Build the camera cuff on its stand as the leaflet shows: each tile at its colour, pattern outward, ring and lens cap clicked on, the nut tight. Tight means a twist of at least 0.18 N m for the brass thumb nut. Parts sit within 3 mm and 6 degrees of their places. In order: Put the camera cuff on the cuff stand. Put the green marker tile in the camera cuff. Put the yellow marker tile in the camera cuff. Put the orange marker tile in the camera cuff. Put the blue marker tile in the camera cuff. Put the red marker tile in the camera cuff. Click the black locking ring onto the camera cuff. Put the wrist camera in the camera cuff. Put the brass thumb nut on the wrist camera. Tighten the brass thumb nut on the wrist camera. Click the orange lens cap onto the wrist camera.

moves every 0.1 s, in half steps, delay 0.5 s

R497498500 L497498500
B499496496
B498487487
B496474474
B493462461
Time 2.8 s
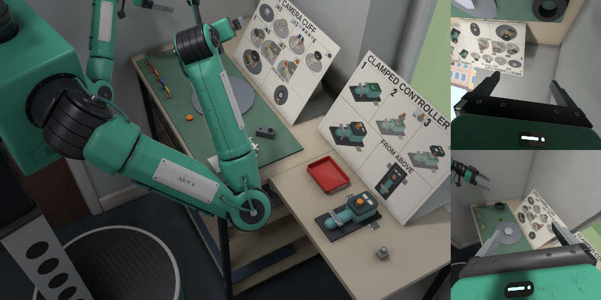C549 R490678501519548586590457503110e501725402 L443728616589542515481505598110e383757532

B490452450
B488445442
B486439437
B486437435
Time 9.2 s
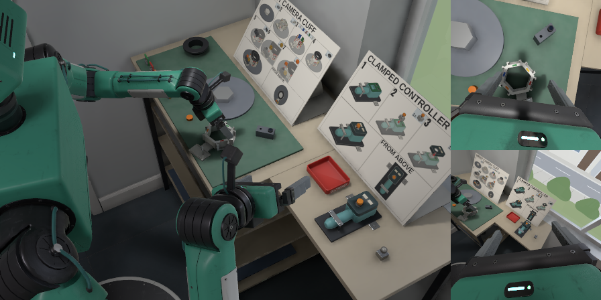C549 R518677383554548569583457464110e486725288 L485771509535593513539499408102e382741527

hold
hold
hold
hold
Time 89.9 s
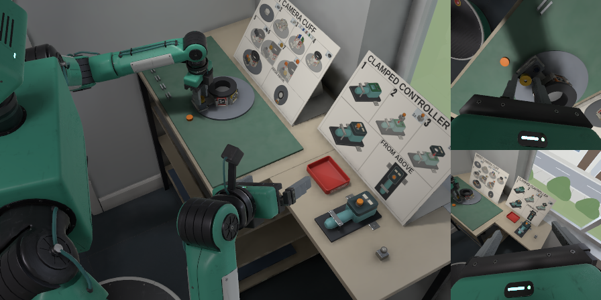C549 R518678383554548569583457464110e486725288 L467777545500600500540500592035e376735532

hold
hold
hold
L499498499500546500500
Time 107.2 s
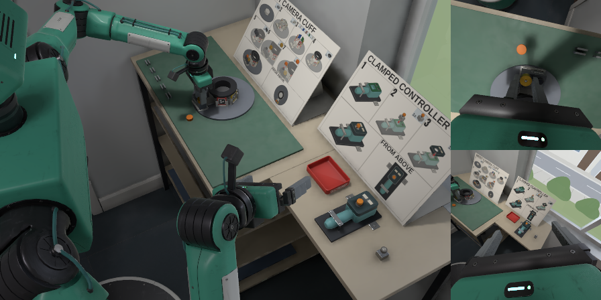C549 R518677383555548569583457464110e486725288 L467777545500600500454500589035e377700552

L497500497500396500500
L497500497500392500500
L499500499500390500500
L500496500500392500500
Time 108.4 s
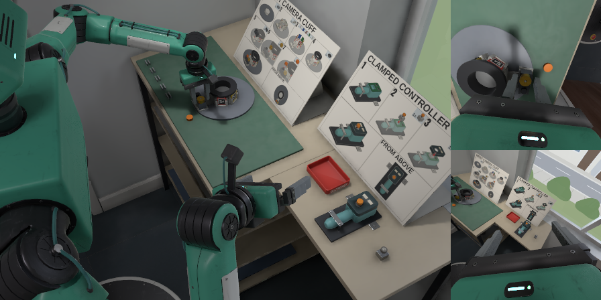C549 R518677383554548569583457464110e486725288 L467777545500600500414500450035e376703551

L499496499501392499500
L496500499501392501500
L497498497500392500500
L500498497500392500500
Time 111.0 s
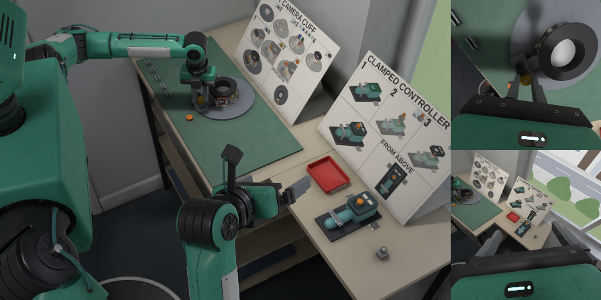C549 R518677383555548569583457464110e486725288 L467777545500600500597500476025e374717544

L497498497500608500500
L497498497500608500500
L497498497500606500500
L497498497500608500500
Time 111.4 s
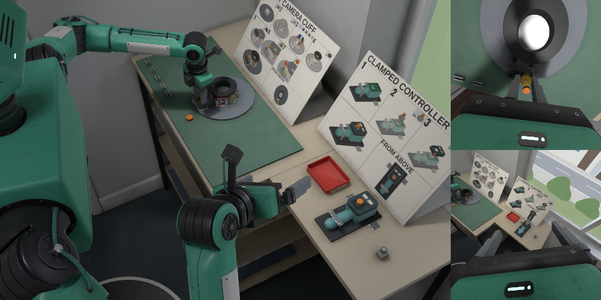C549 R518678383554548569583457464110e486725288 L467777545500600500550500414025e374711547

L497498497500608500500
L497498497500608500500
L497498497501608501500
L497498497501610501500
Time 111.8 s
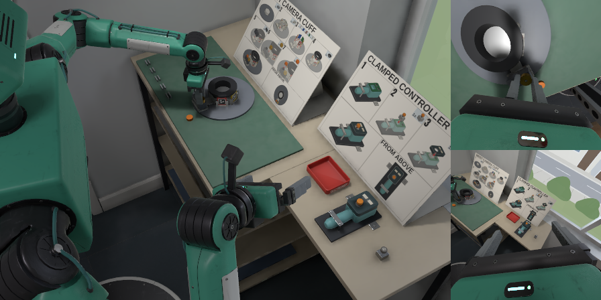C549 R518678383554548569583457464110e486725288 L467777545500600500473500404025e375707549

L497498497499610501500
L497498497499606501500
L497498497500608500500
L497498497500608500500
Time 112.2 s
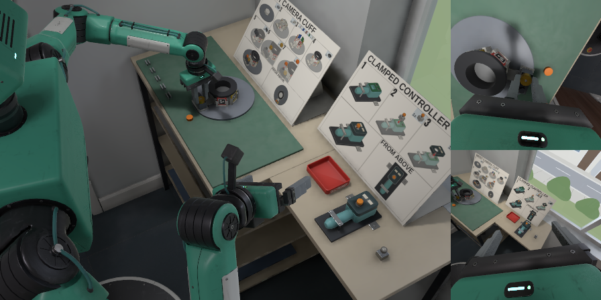C549 R518678383554548569583457464110e486725288 L467777545500600500412500452025e376704551

L499498499500608500500
L499498499500602500500
L501498499500566500500
L501498496500526500500
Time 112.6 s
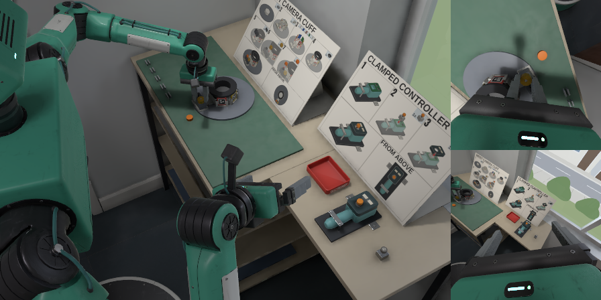C549 R518677383555548569583457464110e486725288 L467777545500600500404500529025e376701552

hold
hold
L501498496500502500511
hold
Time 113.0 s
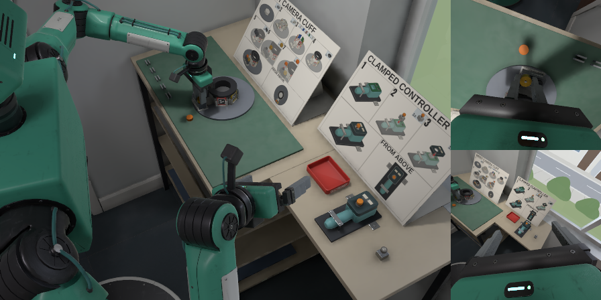C549 R518677383555548569583457464110e486725288 L466777545500600500448500586025e377699552

hold
L499498499
hold
hold
hold
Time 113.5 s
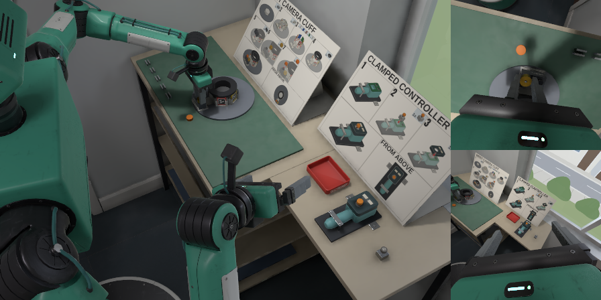C549 R518677383554548569583457464110e486725288 L467777545499600500452499588030e377700552

hold
hold
L494478494501494499500
L487462488501486499503
L468470467500466500500
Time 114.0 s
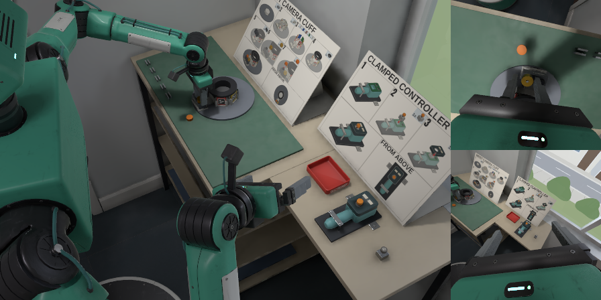C549 R518677383555548569583457464110e486725288 L467777545499600500453499588035e377700552

L450496448499446499500
L453526450499444499500
L468544467500452500500
L485544481499466501500
L494532492500480500500
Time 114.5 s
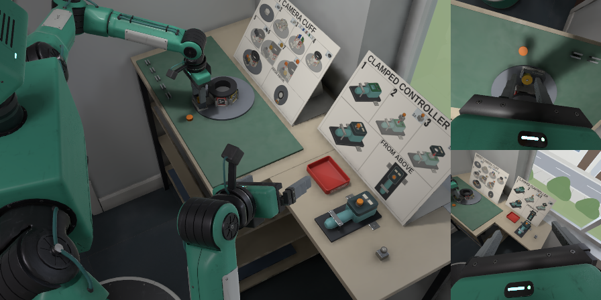C549 R518677383554548569583457464110e486725288 L465772543500600501446499584038e376697553

L497516497500492500500
hold
hold
L499496499
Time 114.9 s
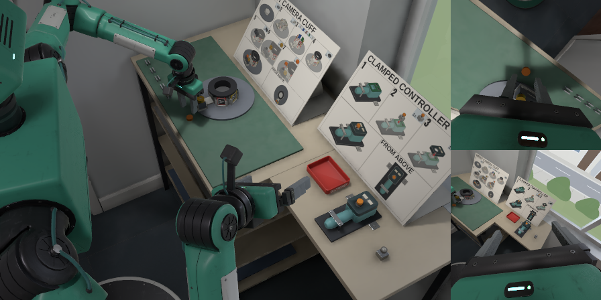C549 R518677383555548569583457464110e486725288 L457779534500600500419500558038e371693553

hold
hold
hold
L500498500
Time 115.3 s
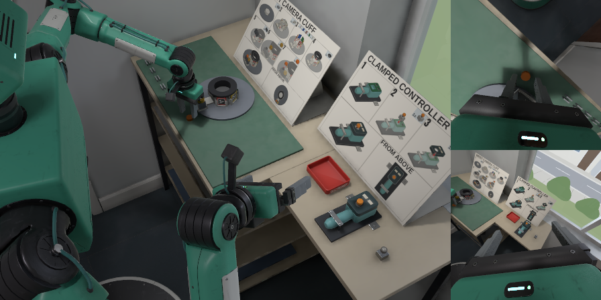C549 R518677383554548569583457464110e486725288 L457782534500600500416500554038e371696553

hold
hold
hold
hold
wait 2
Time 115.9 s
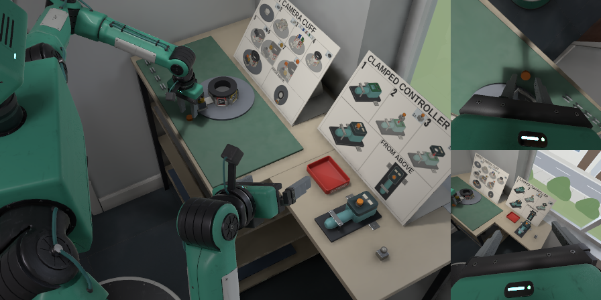C549 R518677383554548569583457464110e486725288 L457782534500600500416500554038e371696553

hold
hold
L497498497
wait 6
L499510499
L499522499
L500524497
L499518499
L499510499
L499502499501500499500
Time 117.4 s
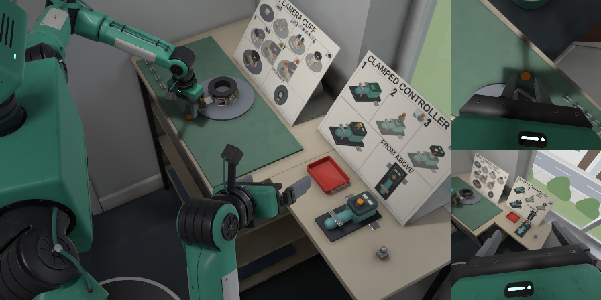C549 R518677383554548569583457464110e486725288 L457782534500600500416500554038e371696553

hold
hold
hold
L499498499500500500469
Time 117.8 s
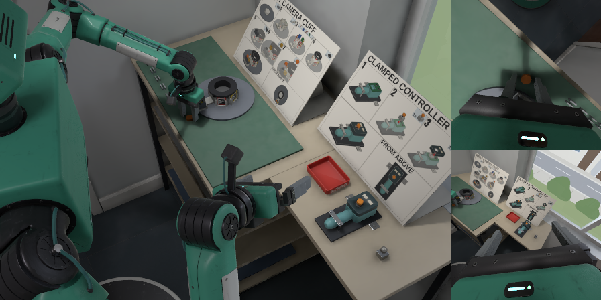C549 R518678383554548569583457464110e486725288 L457787534500600500416500554038e372699552

hold
hold
hold
hold
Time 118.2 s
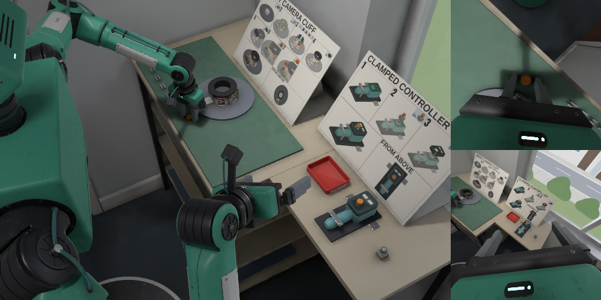C549 R518677383554548569583457464110e486725288 L457787534500600500416500554038e372699552

hold
L499478499500492500500
L499456499500480500500
L500438506500460500500
L502434513500444500500
L506440525500438500500
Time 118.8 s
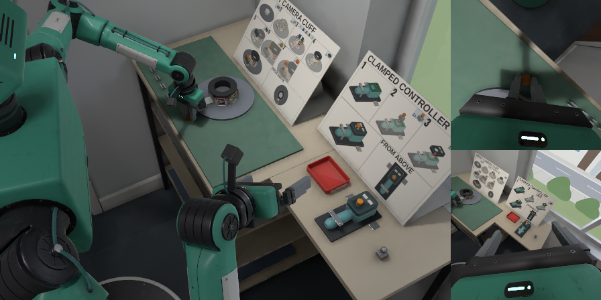C549 R518677383554548569583457464110e486725288 L457787534500600500416500554022e372699552

L511450538500434500500
L514466549500432500500
L517482555500434500500
L518500553500442500500
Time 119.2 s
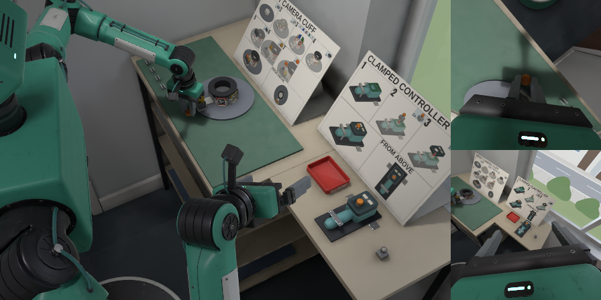C549 R518677383554548569583457464110e486725288 L457779535500600500408500540022e371695553

L515512548500452500500
L508520529501468499500
L503520511501480499500
L499512501501490501500
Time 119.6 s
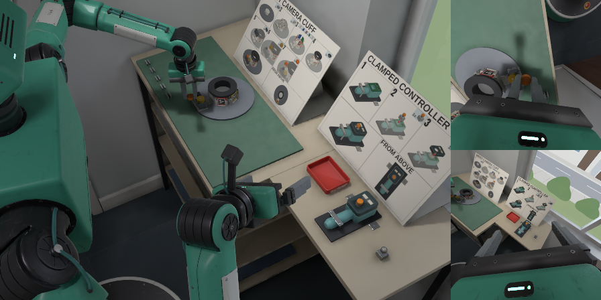C549 R518677383554548569583457464110e486725288 L460769542500600500400500492022e370690554

hold
hold
hold
hold
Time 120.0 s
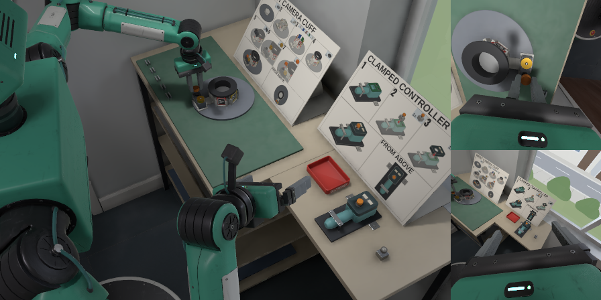C549 R518678383554548569583457464110e486725288 L463771552501600500409500458022e372694553

hold
L499506499499500499500
L499516499
L499518499
L500514497
L498514496
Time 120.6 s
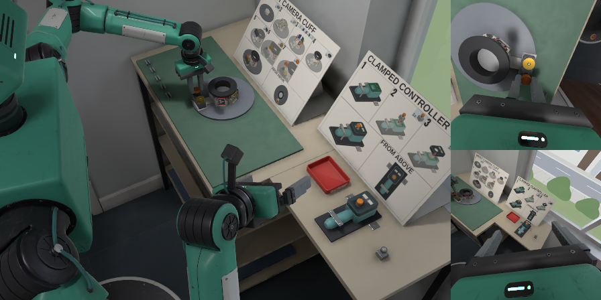C549 R518677383554548569583457464110e486725288 L463773553500600500411500454022e373696553

L497516497
L497516497
hold
L499506499
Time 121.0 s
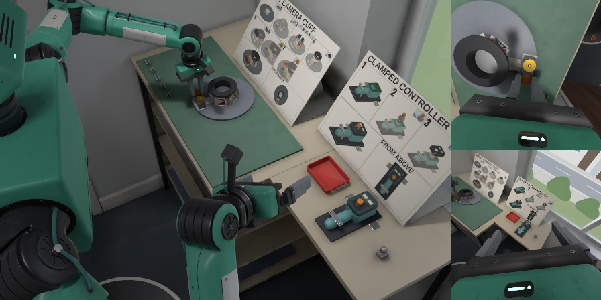C549 R518677383554548569583457464110e486725288 L463776553500600500411500454022e373697552

L499498499
L499494499
L499492499
L499490499
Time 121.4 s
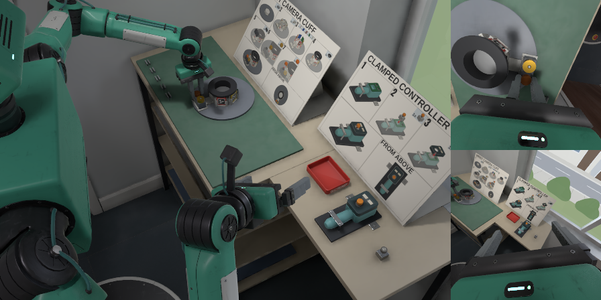C549 R518677382555548569583457464110e486725288 L463777553501600500411501454022e373698552

hold
hold
hold
hold
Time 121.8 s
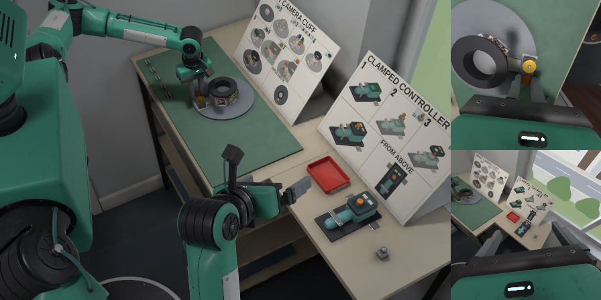C549 R518678383554548569583458464110e486725288 L463777553500600499411500454022e373698552

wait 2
L500496494
L501496493
hold
L498498496500500497511
L498498496
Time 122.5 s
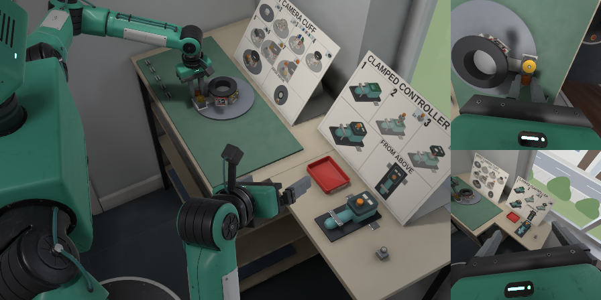C549 R518677383555548569583457464110e486725288 L463777553500600499411500454022e373697552

hold
hold
hold
hold
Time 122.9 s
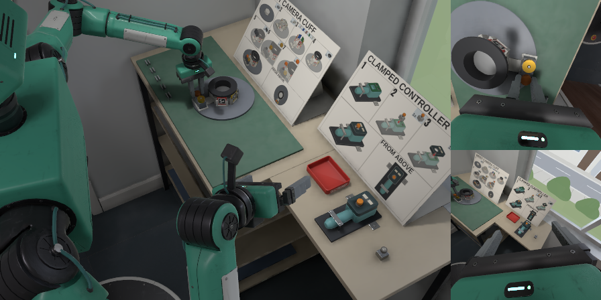C549 R518677383554548569583457464110e486725288 L463777552500600500411500454022e373698552

L499476499503500500500
L499450499504500498537
L497422500510500493500
L494408497514500488500
L487400493519500485500
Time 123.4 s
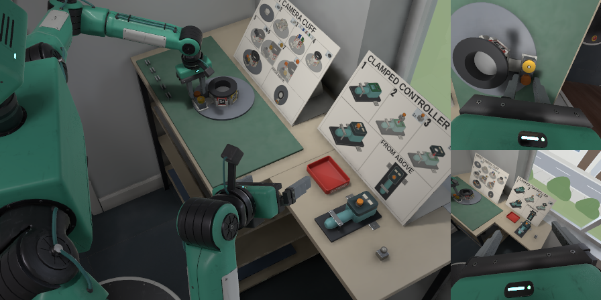C549 R518678383554548569583457464110e486725288 L463777552501600500411501454033e373697552

L478404485522500485500
L462420473522500482500
L448444459521500484500
L444478452515500487500
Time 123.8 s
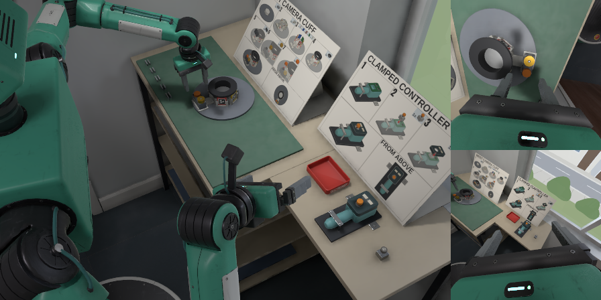C549 R518678383554548569583457464110e486725288 L463765553505600505411506454068e371691554

L448508456512500490500
L465524473510500493500
L486524489504500496500
L496516496
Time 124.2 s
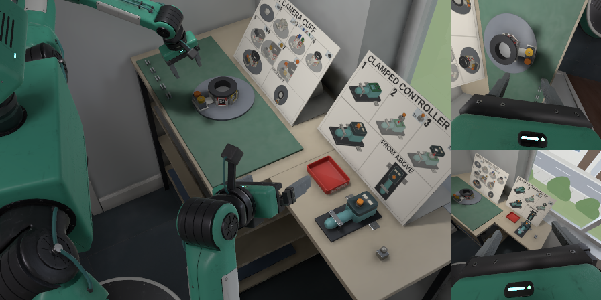C549 R518677383554548569583457464110e486725288 L458747549516596521413524456070e363667554

L497504497500500500500
hold
hold
hold
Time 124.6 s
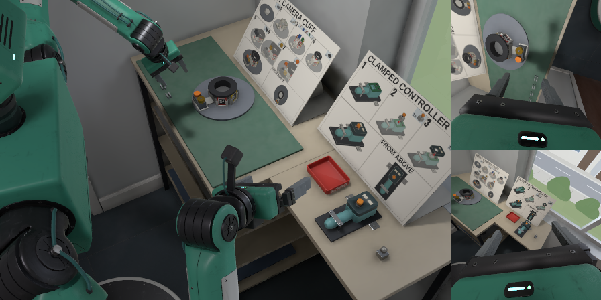C549 R518677382555548569583457464110e486725288 L449749541523593530415534459070e360651552

hold
hold
hold
hold
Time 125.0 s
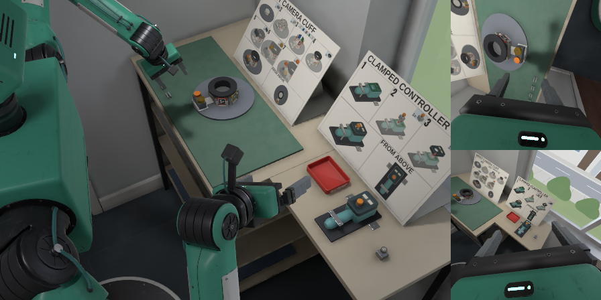C549 R518677383554548569583457464110e486725289 L449750541523593529415534459070e361652552

hold
hold
hold
hold
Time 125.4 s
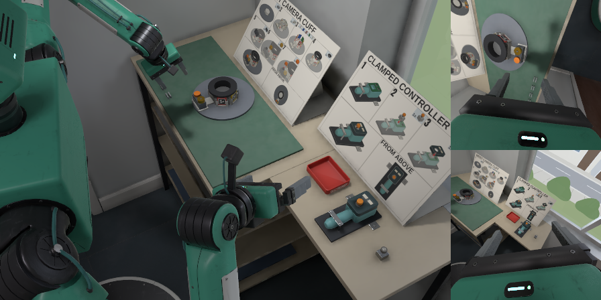C549 R518677383554548569583457464110e486725288 L449750541523593529415534459070e361652552

hold
hold
hold
hold
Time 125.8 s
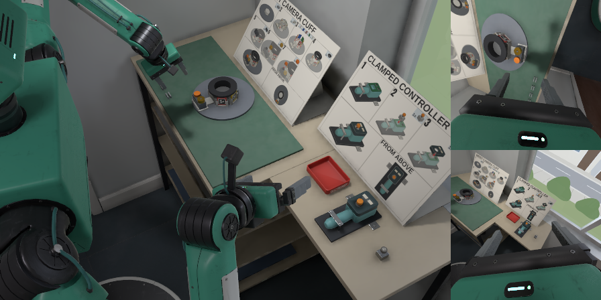C549 R518677383554548569583457464110e486725288 L449750541523593529415534459070e361652552

done
